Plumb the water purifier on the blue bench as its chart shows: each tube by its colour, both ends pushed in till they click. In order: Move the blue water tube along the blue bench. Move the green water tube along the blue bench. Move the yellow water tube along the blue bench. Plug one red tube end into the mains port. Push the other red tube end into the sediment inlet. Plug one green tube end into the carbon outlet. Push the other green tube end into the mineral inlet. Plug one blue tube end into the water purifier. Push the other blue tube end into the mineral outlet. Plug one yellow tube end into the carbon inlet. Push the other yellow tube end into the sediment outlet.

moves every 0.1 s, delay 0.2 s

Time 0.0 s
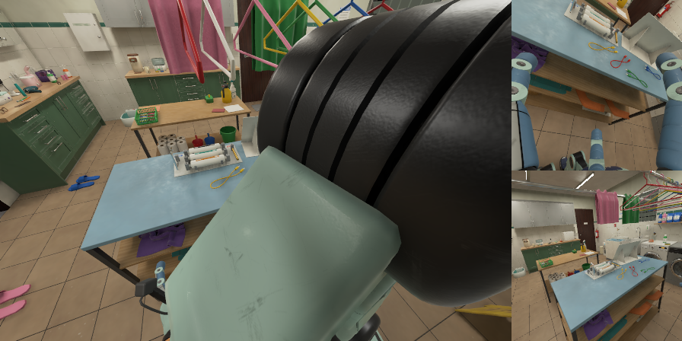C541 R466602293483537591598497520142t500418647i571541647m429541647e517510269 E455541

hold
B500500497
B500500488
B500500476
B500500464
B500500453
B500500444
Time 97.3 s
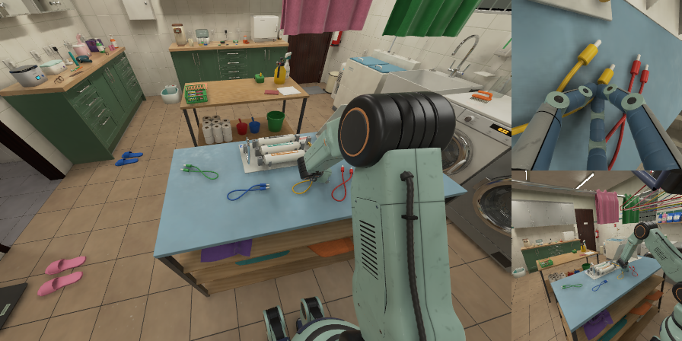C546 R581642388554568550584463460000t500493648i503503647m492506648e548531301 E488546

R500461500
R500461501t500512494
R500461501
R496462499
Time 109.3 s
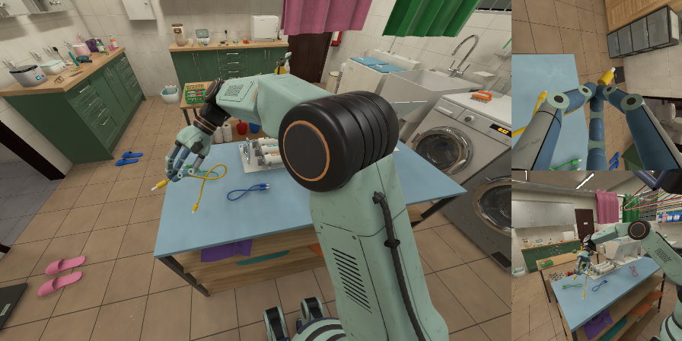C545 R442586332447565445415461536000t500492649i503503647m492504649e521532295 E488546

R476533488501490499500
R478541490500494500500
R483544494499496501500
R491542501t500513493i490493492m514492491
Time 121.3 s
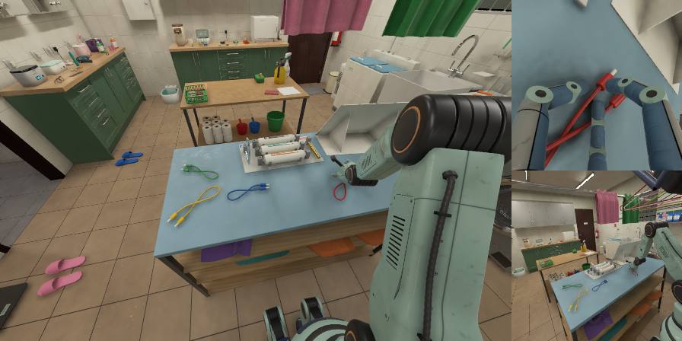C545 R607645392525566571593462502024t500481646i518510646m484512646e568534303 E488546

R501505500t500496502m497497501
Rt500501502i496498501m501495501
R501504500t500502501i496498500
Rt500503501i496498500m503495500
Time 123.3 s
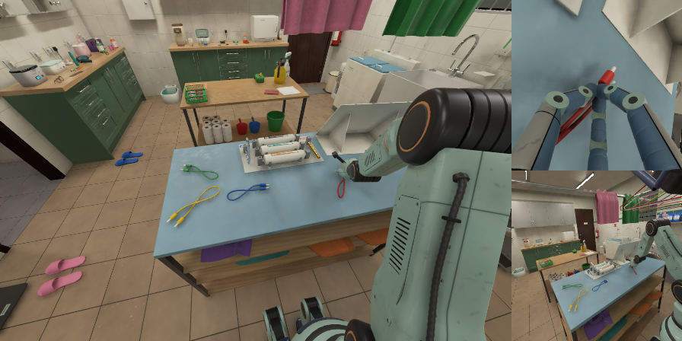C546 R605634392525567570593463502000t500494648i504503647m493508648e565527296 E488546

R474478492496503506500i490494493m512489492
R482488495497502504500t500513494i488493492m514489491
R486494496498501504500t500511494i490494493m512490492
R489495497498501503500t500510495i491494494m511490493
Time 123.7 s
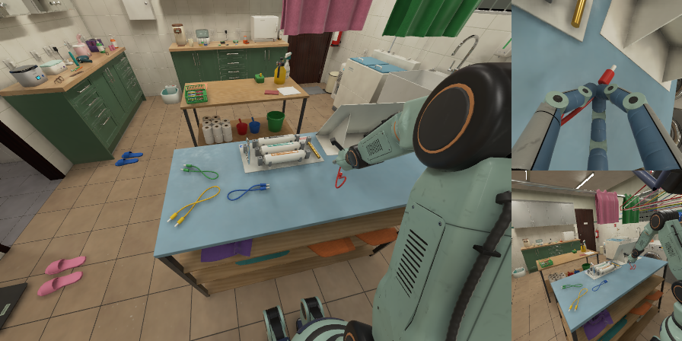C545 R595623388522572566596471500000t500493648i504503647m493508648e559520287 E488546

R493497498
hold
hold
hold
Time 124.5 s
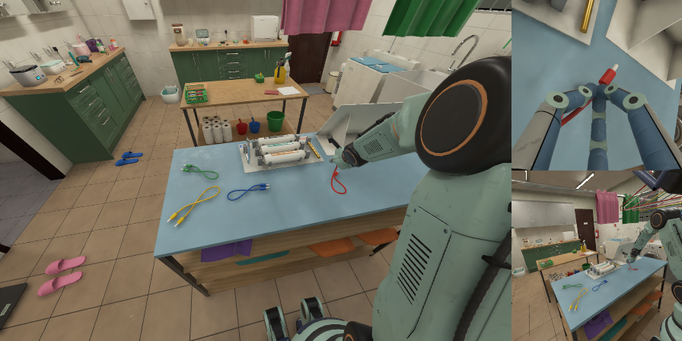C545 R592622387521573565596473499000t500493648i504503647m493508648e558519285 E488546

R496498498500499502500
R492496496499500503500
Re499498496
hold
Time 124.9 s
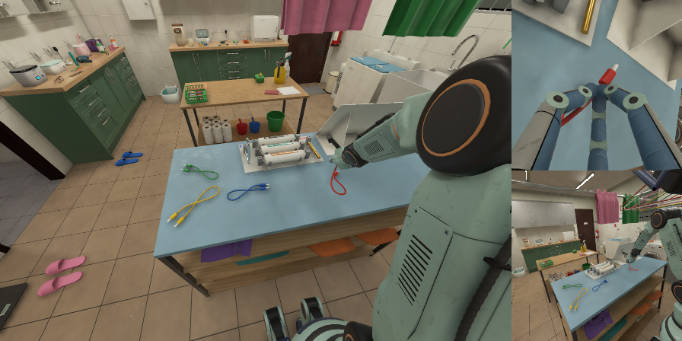C545 R590622387520573565597475499000t500493648i504503647m493508648e557519285 E488546

R500499498t500511495i490493494m512489492
hold
Ri491494494m511490492
hold
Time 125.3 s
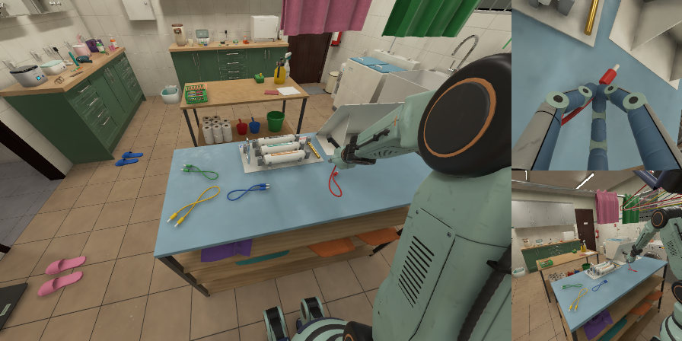C545 R590620387520573565597475499000t500493648i504503647m493508648e557518284 E488546

hold
hold
hold
hold
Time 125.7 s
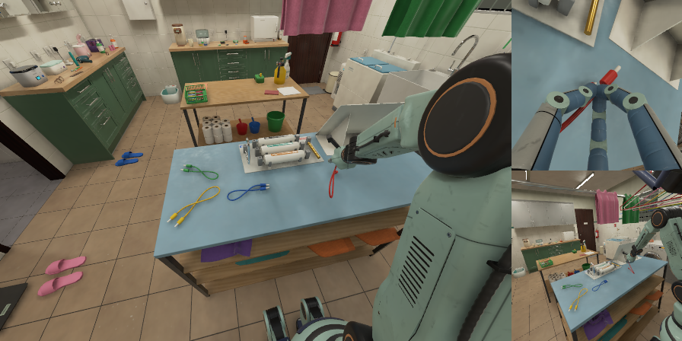C545 R590621386520573565597475499000t500493648i504503647m493508648e557518283 E488546

hold
hold
R485485510502497494500
R469470518504494488500
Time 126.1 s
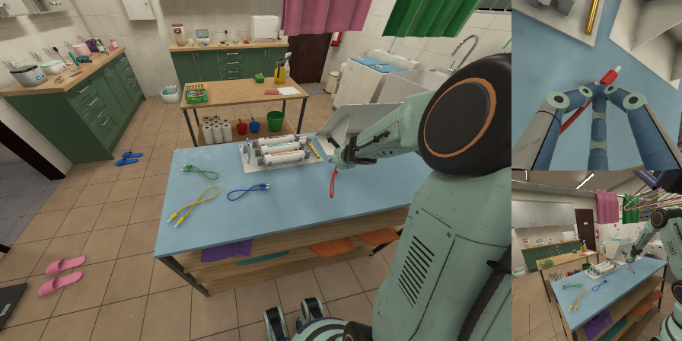C545 R590621386520573565597475499000t500493648i504503647m493508648e557518283 E488546

R459466517504494488500
R456468514504497491500
R454472510504500496500
R452475506503503500500
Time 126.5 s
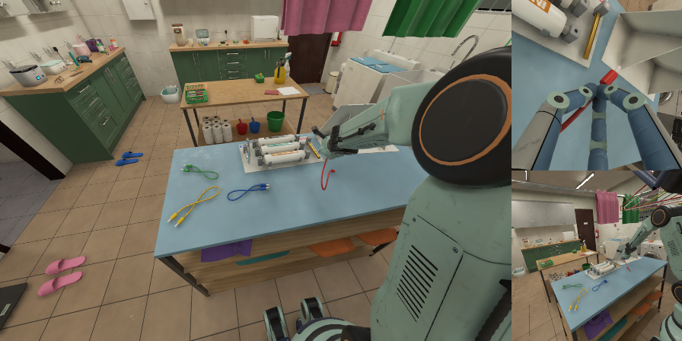C545 R574607393526566570592460503000t500493648i504503647m493508648e551516279 E488546

R450479501501506506500
R449482498500509510500
R453486495498510513500t500511494i490493493m512489492
R457489494496511515500i491494494m511489492
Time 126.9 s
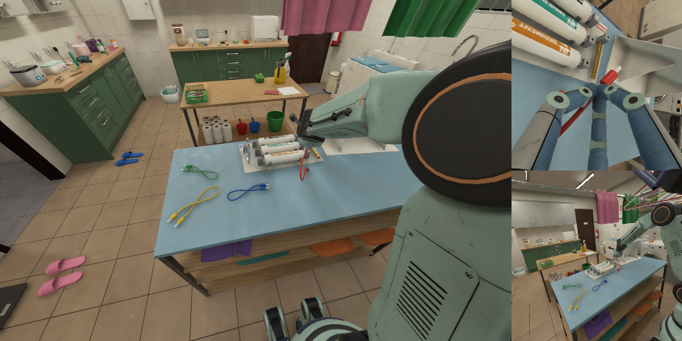C545 R552598394528566570594467494000t500493648i504503647m493508648e546515276 E488546

R461492492495510516500t500512493i489493492m513488491
R462493491494509516500t500511495i491494494m511490493
R464494489493509516500t500512494i489493493m513488491
R465496488491508516500t500514493i487492492m515487490
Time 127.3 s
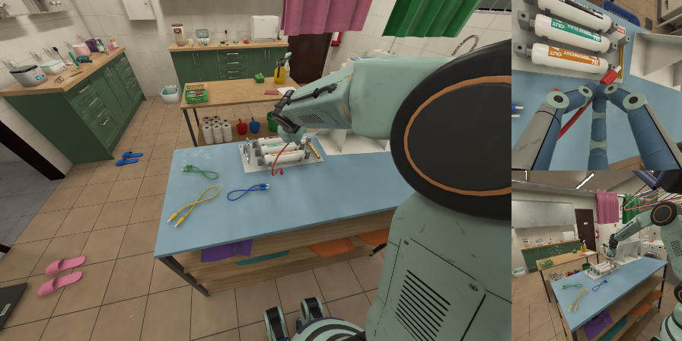C546 R534594390521576561597488481000t500493648i504503647m494508648e543515275 E488546

R467497488490507516500t500515492i485491490m517486488
R468498487490506515500t500517490i483490488m518485486
R471499486489505515500t500518489i482489486m520484484
R473499486488504515500t500519489i481488486m521484484
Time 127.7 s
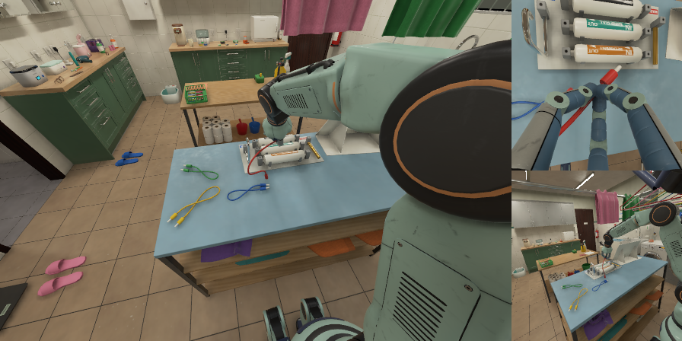C546 R518593384508587548595508470000t500493648i504503647m494508648e541515276 E488546

R473500486488504515500
R474501485487504515500
R477502484487504515500
R479503483487503514500
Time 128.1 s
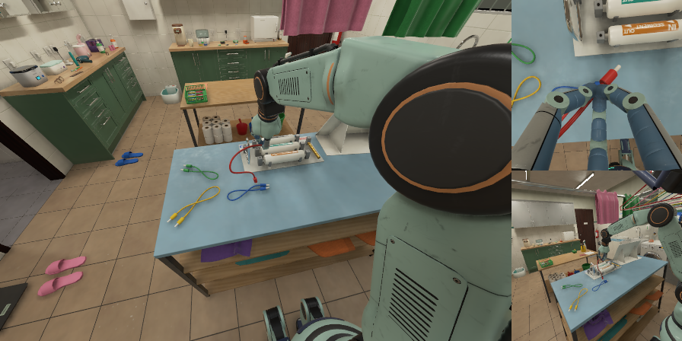C545 R505593377490594532590522462000t500493648i504503647m494508648e540516278 E488546

R480504482486502514500
R481504482486502514500
R484505482486503514500
R486506481485503513500
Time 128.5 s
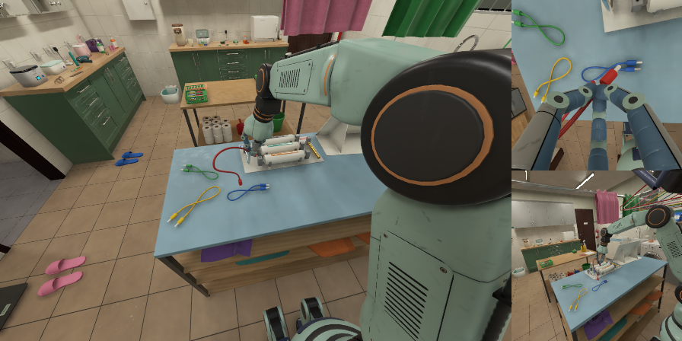C545 R495594369470595513582532453000t500493648i504503647m494508648e540517280 E488546

R488506481485503513500
R489507481485503513500
R490508480485502513500
R490507481486502511500
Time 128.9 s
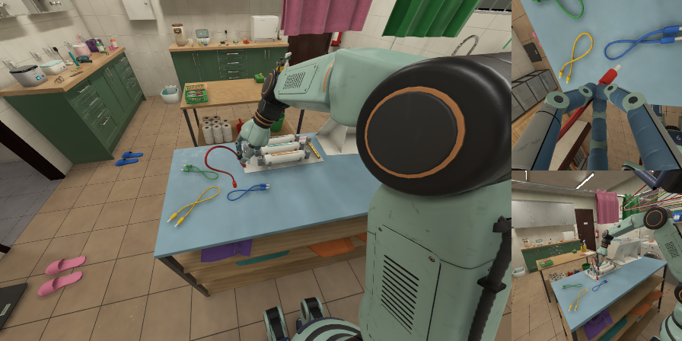C545 R488597360452588495573536442000t500493648i504503647m494508648e541519283 E488546

R494504489491501507500
Rt500517490i484490488m518485486
Rt500512494i489493493m512489492
R500500500t500511494i491494494m510490492
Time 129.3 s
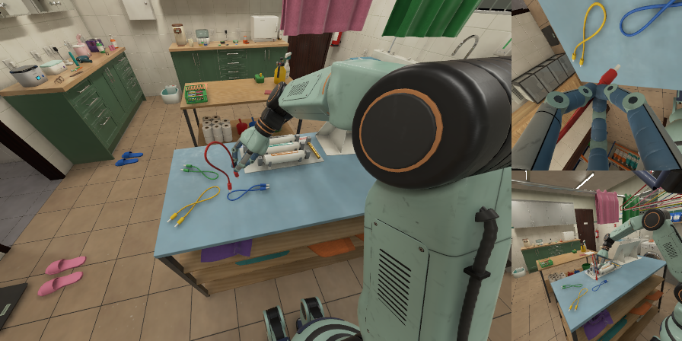C546 R485598354443581484568536436000t500493648i504503647m494508648e541520285 E488546

hold
hold
hold
Rm511489493
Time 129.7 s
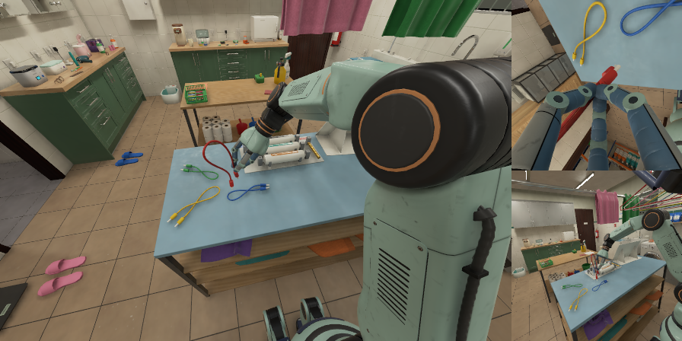C545 R485598354443581484568536436000t500493648i504503647m494508648e541520285 E488546

hold
hold
hold
hold
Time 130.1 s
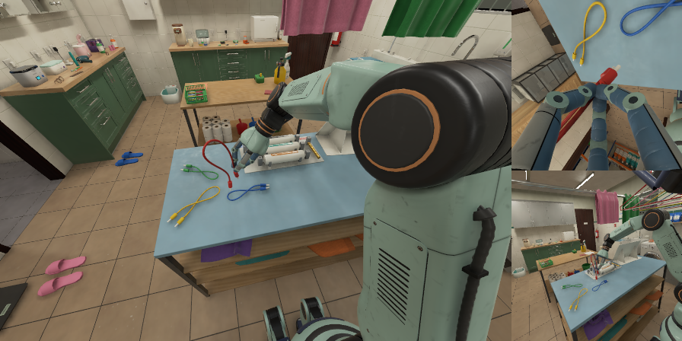C545 R485598354443581484568536437000t500493648i504503647m494508648e541520285 E488546

hold
hold
hold
hold
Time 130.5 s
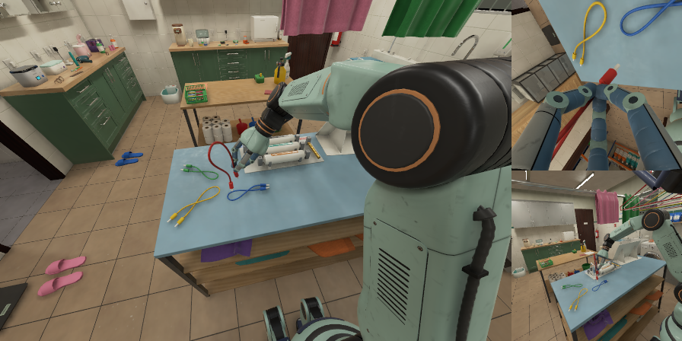C545 R485598354443581484568536437000t500493648i504503647m494508648e541520285 E488546

hold
hold
hold
hold
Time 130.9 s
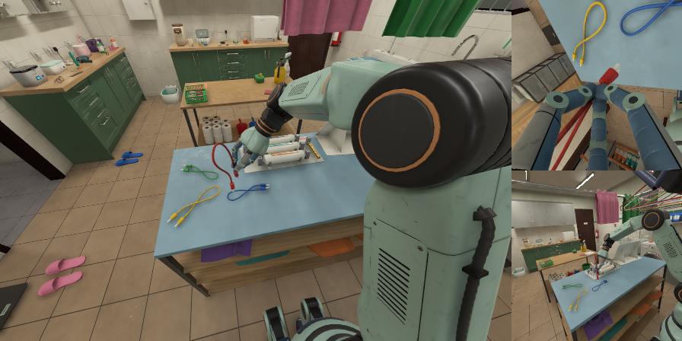C545 R485598354443581484568536437000t500493648i504503647m494508648e541520285 E488546

hold
hold
hold
hold
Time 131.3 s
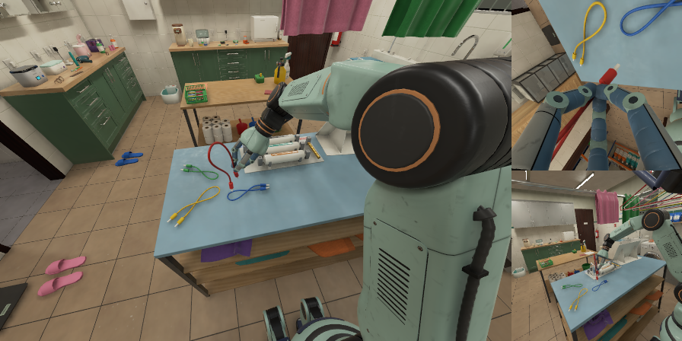C545 R485598354443581484568536437000t500493648i504503647m494508648e541520285 E488546

hold
hold
hold
hold
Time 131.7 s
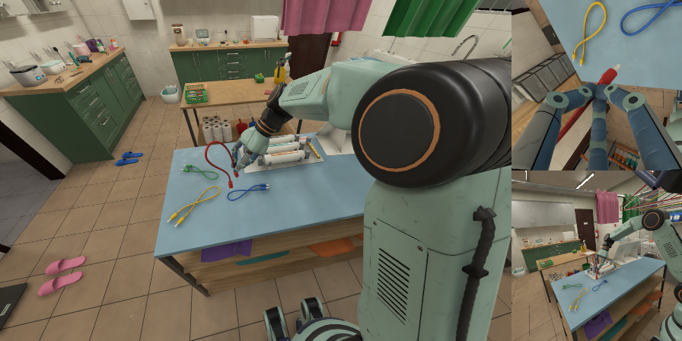C545 R485598354443581484568536437000t500493648i504503647m494508648e541520285 E488546

hold
hold
hold
hold
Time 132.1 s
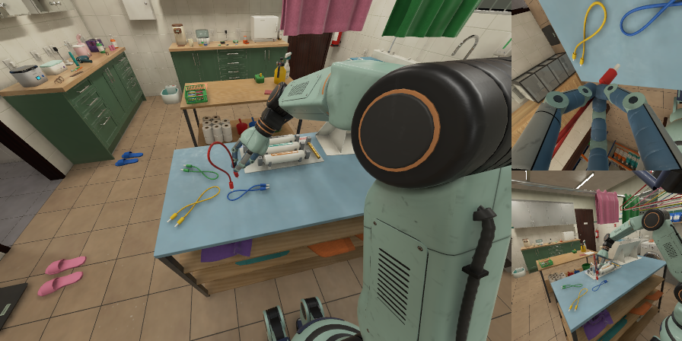C545 R485598354443581484568536437000t500493648i504503647m494508648e541520285 E488546

hold
hold
hold
hold
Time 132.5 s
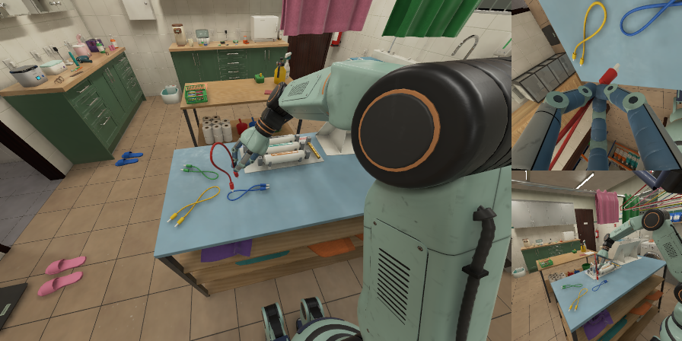C545 R485598354443581484568536437000t500493648i504503647m494508648e541520285 E488546

B500503500
B499506500
B499508500
B499511500
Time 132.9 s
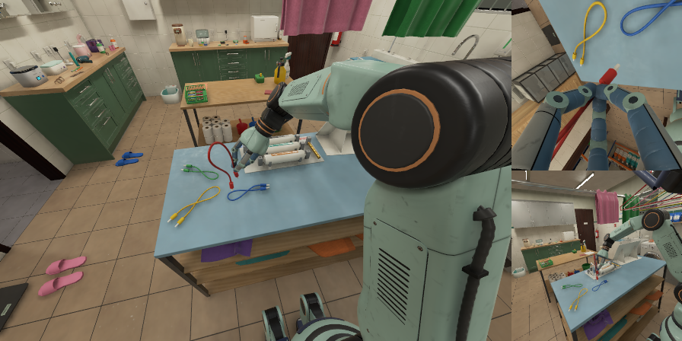C546 R485598354443581484568536437000t500493648i504503647m494508648e541520285 E488546

B498514500
B498516500
B498518500
B498521500
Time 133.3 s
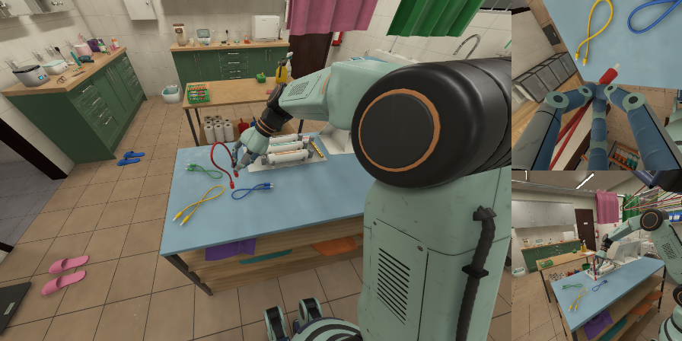C546 R485598354443581484568536437000t500493648i504503647m494508648e541520285 E488546

R500500500 B497524500
B497526501
B497527501
B497529500
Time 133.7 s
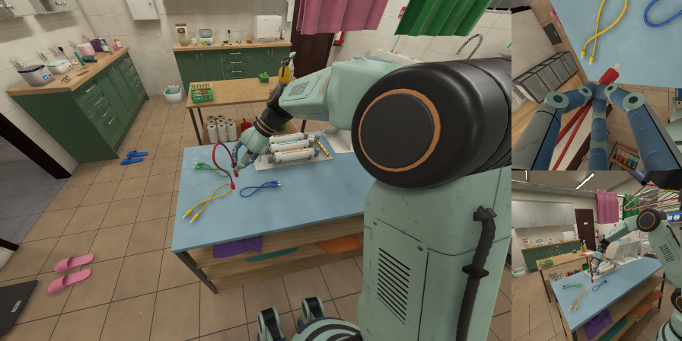C545 R485598354443581484568536437000t500493648i504503647m494508648e541520285 E488546

B496532500
B496533500
B496535500
B496536500
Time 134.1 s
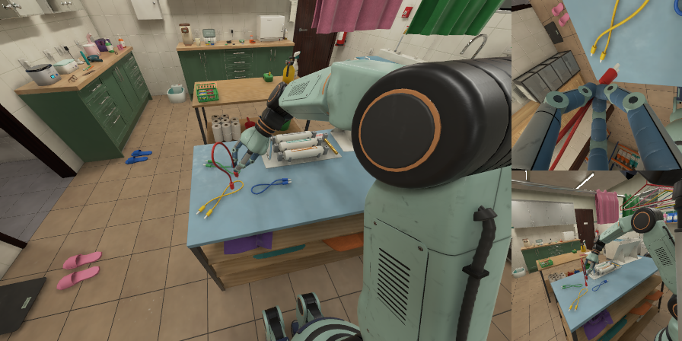C545 R485598354443581484568536437000t500493648i504503647m494508648e541520285 E488546

B495537501
B495538501
B496538500
B496539500
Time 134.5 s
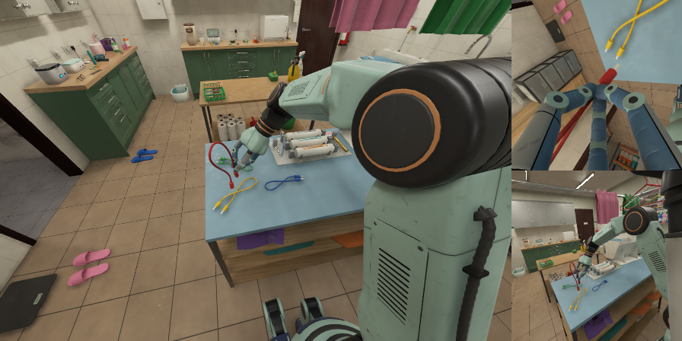C545 R485598354443581484568536437000t500493648i504503647m494508648e541520285 E488546

B495540500
B495540500
B495539500
B496539501
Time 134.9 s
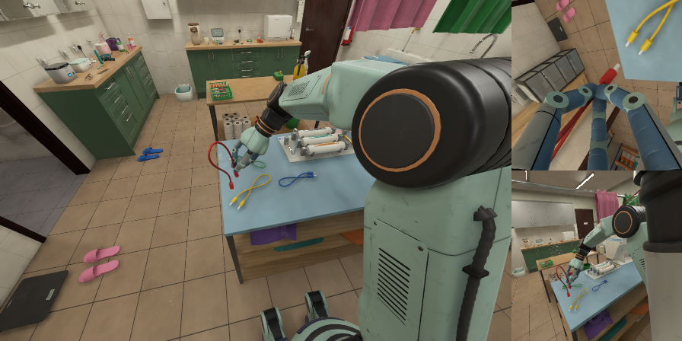C545 R485598354443581484568536437000t500493648i504503647m494508648e541520285 E488546

B496539501
B496538500
B495537500
B495536500
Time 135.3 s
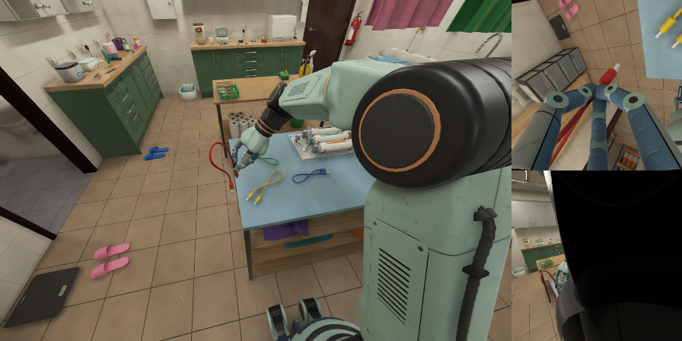C546 R485598354443581484568536437000t500493648i504503647m494508648e541520285 E488546

B496535500
B496534500
B496533501
B497531501
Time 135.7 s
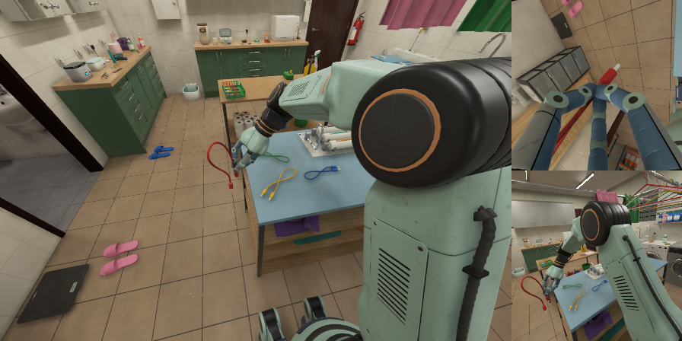C546 R485598354443581484568536437000t500493648i504503647m494508648e541520285 E488546

B497529500
B497526500
B497524500
B497522500
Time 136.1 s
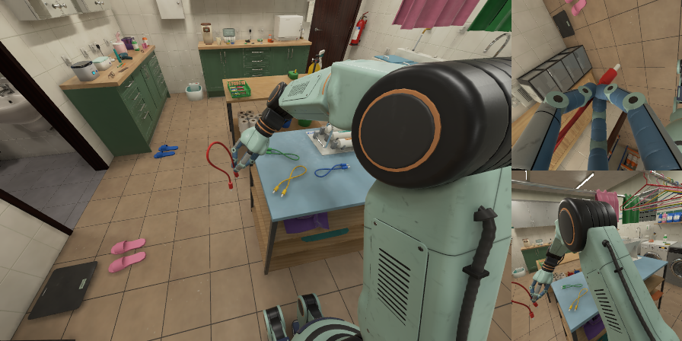C546 R485598354443581484568536437000t500493648i504503647m494508648e541520285 E488546

B498520500
B498518500
B498515500
B499512500
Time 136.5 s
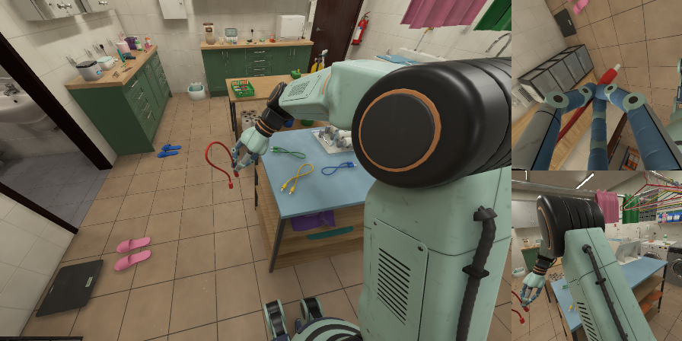C545 R485598354443581484568536437000t500493648i504503647m494508648e541520285 E488546

B499509500
B499507500
hold
B500502500
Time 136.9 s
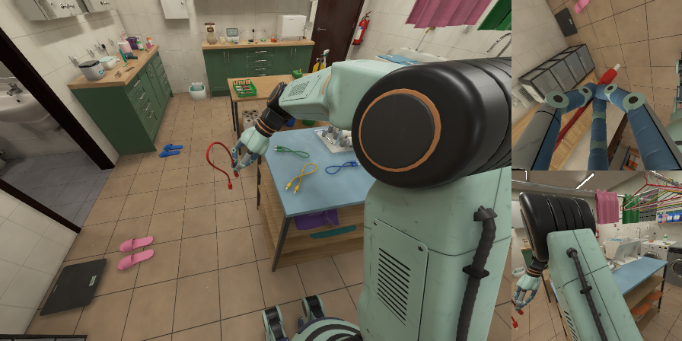C546 R485598354443581484568536437000t500493648i504503647m494508648e541520285 E488546

B500502498
B500504495
B500506491
B500509487
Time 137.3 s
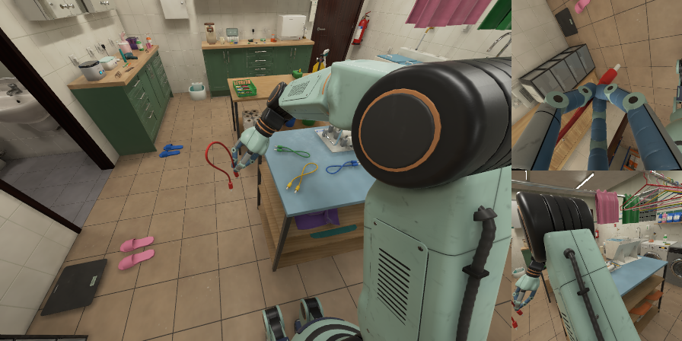C546 R485598354443581484568536437000t500493648i504503647m494508648e541520285 E488546

B500511483
B500513479
B500516476
B501518473
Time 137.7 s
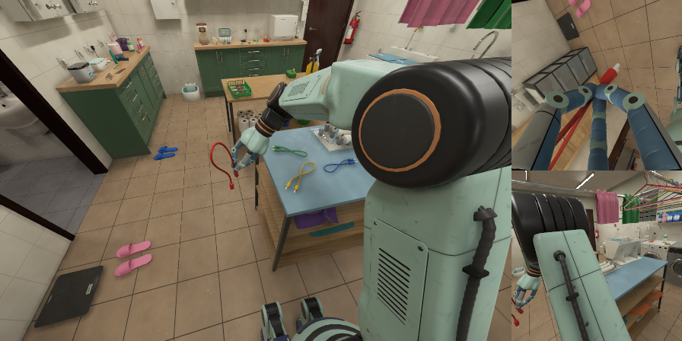C545 R485598354443581484568536437000t500493648i504503647m494508648e541520285 E488546

B501520470
B501522467
B501524464
B501525461
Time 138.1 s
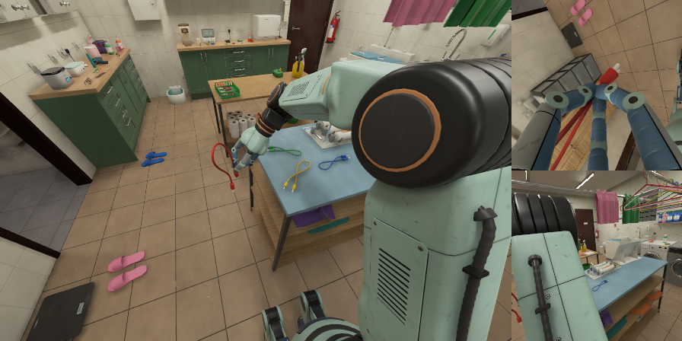C546 R485598354443581484568536436000t500493648i504503647m494508648e541520285 E488546

B501527458
B501529456
B501531454
B501533451
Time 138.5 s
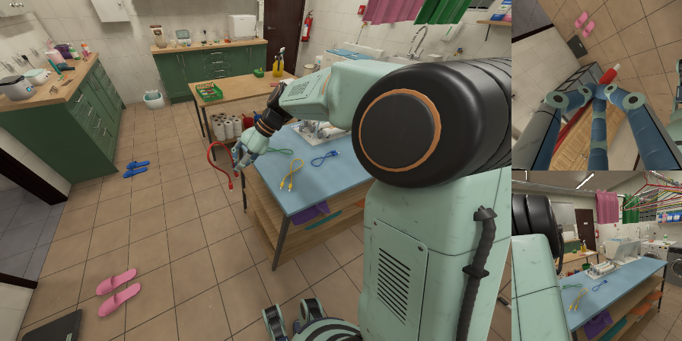C545 R485598354443581484568536437000t500493648i504503647m494508648e541520285 E488546

B501534448
B502535446
B502536445
B502536444
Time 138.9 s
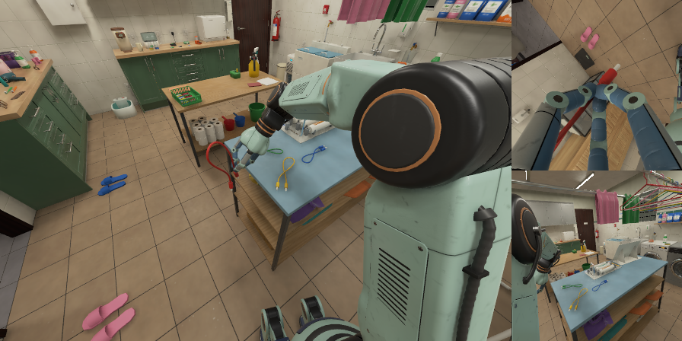C545 R485598355443581484568536437000t500493648i504503647m494508648e541520285 E488546

B502538443
B502539441
B502539440
B502539439
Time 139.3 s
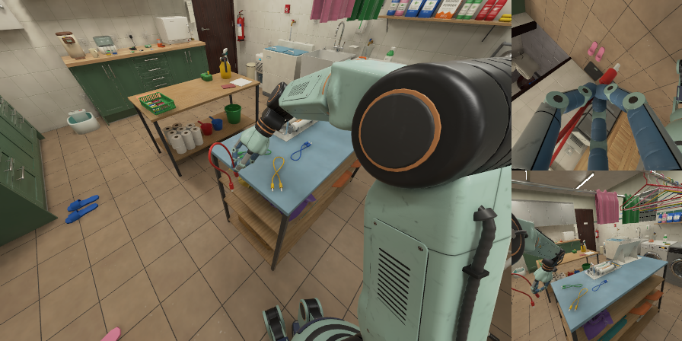C545 R485598354443581484568536437000t500493648i504503647m494508648e541520285 E488546

B503540440
B503540440
B502540439
B502540438
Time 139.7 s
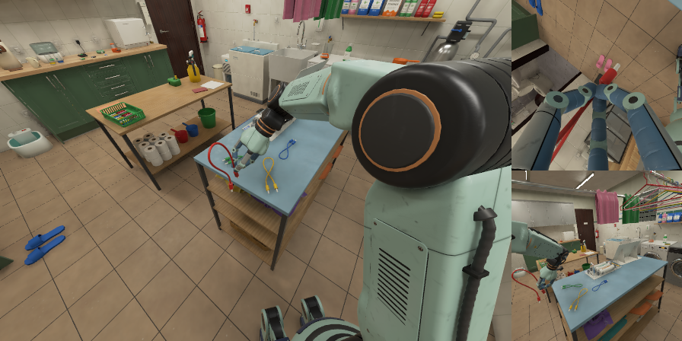C545 R485598354443581484568536437000t500493648i504503647m494508648e541520285 E488546

B502540440
B502539441
B502539441
B502538442
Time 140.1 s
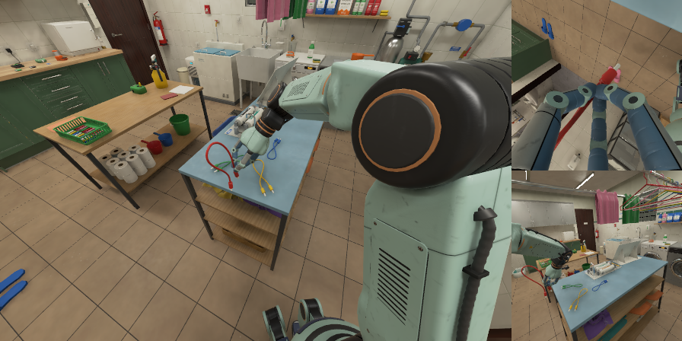C545 R485598354443581484568536437000t500493648i504503647m494508648e541520285 E488546

B502537443
B502536445
B502535446
B502534448
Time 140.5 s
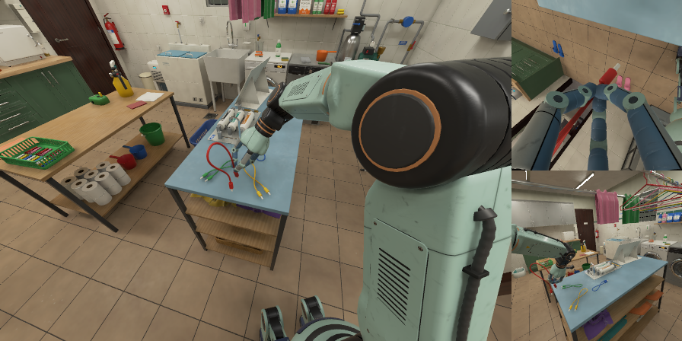C545 R485598354443581484568536437000t500493648i504502647m494508648e541520285 E488546

B501533450
B501531453
B501529455
B501528458
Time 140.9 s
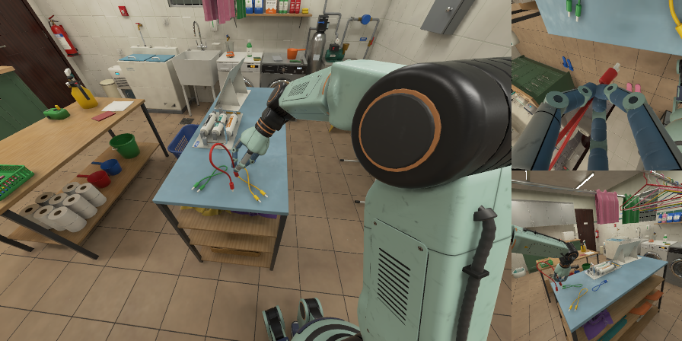C545 R485598354443581484568536437000t500493648i504502647m494508648e541520285 E488546

B501526460
B501524463
B501522466
B500520469
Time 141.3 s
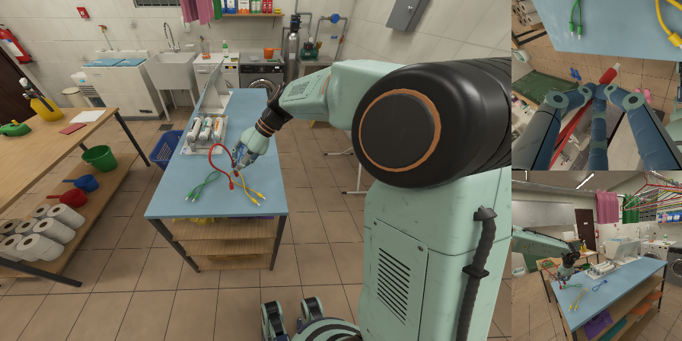C545 R485598354443581484568536437000t500493648i504502647m494508648e541520285 E488546

B500518473
B500516476
B501514479
B501512483
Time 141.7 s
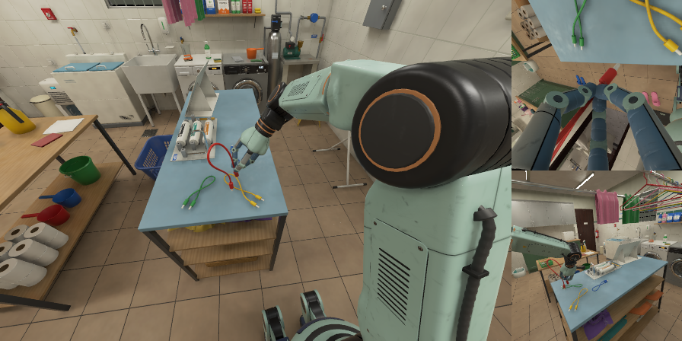C545 R485598354443581484568536437000t500493648i504502647m494508648e541520285 E488546

B500509486
B500506490
B500504493
hold
